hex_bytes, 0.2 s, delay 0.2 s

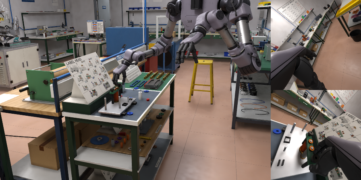R -120 487 1706, -4 100 -1, -79 -3 -62, 34, tips 15 22 124, 23 71 125, 5 71 125, -11 40 66, -27 37 59. L 242 228 1165, -1 98 -21, 84 12 52, 96, tips 15 12 123, 26 -105 124, 5 -106 125, -16 -106 122, -40 -102 103. Base. Camera 1424, -1 30 95, 100 2 0

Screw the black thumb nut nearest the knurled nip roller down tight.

7F07F180080782A323A61800800800800800800800800800800800800800800800800800800800800800000800800800800800800800800800800800800800800800800800800
